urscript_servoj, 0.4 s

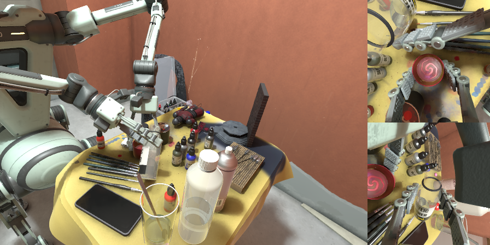R joints 102 10 -115 106 -153 54 -137, 606 161 104, 74 44 -51, 65 -24 72, 49. L joints -53 127 35 118 94 -35 11, 532 191 34, 29 -30 -91, -71 -71 0, 62. Torso joints 231. Camera 933 -146 461, -50 68 -53, 76 64 10
servoj([1.7883, 0.1666, -2.0124, 1.8565, -2.6683, 0.9470, -2.3843]) # right
rq_move(147) # right
servoj([-0.9303, 2.2239, 0.6127, 2.0642, 1.6415, -0.6086, 0.1972]) # left
rq_move(119) # left
set_torso([0.231])

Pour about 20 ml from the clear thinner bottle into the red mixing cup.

servoj([1.7128, 0.2589, -1.9198, 1.7741, -2.6472, 0.7611, -2.2957]) # right
rq_move(168) # right
rq_move(132) # left
